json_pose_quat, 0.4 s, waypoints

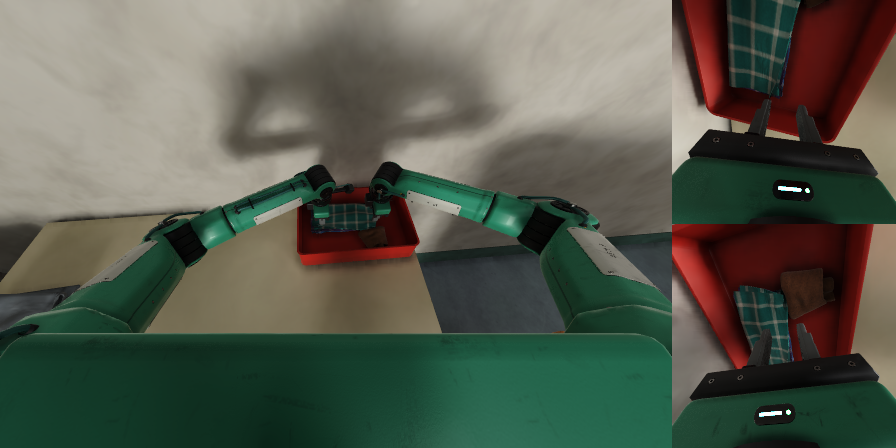R 639 -137 170, 20 3 -98, -97 -9 -20, 38. L 626 50 168, 19 2 -98, -98 -8 -19, 38. Base. Head 0 54. Camera 130 -1 818, 58 0 -82, 0 -100 0
{"right": {"position": [0.639, -0.137, 0.170], "rotation": [0.078, -0.737, 0.668, -0.065], "gripper": 0.038}, "left": {"position": [0.626, 0.050, 0.168], "rotation": [0.072, -0.731, 0.676, -0.060], "gripper": 0.038}, "base": [0.000, 0.000, 0.000], "head": [0.001, 0.951]}

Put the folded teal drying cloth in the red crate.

{"right": {"position": [0.638, -0.140, 0.190], "gripper": 0.053}, "left": {"position": [0.622, 0.054, 0.189], "rotation": [0.069, -0.731, 0.676, -0.062], "gripper": 0.052}, "head": [-0.002, 0.952]}
